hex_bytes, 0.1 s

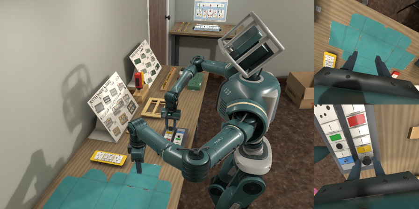R 66 975 1302, 0 100 0, -97 0 25, 34. L -85 836 846, 1 100 1, -10 1 -99, 53. Base. Camera 1047, -1 53 85, 100 2 0

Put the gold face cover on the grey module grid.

7E580777F800800800B1680080080080080080086C800800800
